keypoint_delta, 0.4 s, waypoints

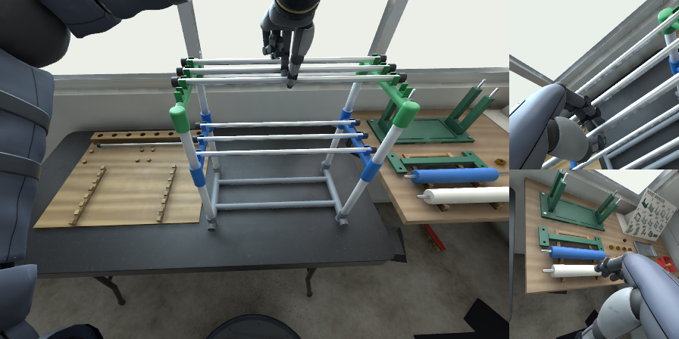R 470 265 208, 0 100 0, 56 0 83, 96, tips 15 -12 123, 21 106 124, 4 106 125, -13 107 122, -28 104 102. L 67 187 395, 0 100 0, 1 0 -100, 8, tips 15 -35 124, 24 -58 125, 6 -58 125, -10 -43 56, -22 -42 51. Base. Head 6 49. Camera 609, 0 75 66, 100 0 0

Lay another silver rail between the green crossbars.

R500500500 L500500500500500493500500507t500503500i500496500m500497500r500501501l500500500 E501500
